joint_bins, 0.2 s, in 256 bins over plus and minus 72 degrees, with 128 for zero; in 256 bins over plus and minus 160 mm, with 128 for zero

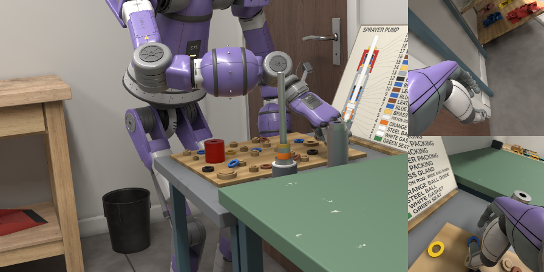R joints 74 26 -66 85 24 -58 77, 603 -33 806, 6 34 -94, 98 -18 0, 22, tips 17 21 107, 17 72 108, 7 43 74, -10 41 66. L joints 17 30 -60 47 -91 -26 152, 197 277 435, 0 0 -100, -100 1 0, 34, tips 15 -22 124, 21 -72 125, 4 -71 126, -12 -72 122. Torso joints 430. Base. Camera 1365 -990 1121, -78 59 -22, 62 78 -7

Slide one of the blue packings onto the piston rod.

127 127 127 124 126 131 129 57 128 128 128 128 128 128 128 128 128 128 128 128 128 128 128 129 129 128 127 91 128 128 128 128 128 128 128 128 128 128 128 128 127 128 128 128
